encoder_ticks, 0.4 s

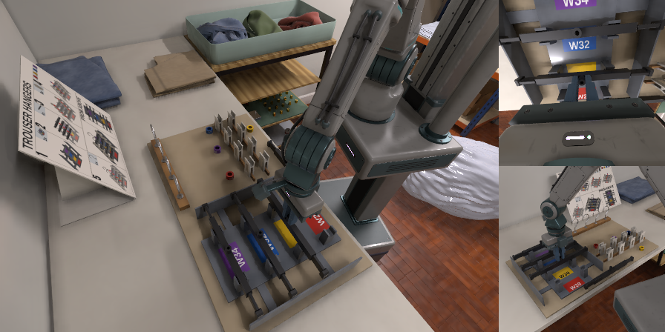R joints -41 35 2 107 -3 39 27, 425 331 104, -1 -1 -100, 30 -95 1, 12. Torso joints 521. Base. Camera 602 630 647, -16 -64 -75, -98 20 4
1587,2448,2074,3263,2019,2488,2357,12,521,0,0,2048

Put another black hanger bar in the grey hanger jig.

1585,2463,2072,3265,2017,2473,2359,0,521,0,0,2048
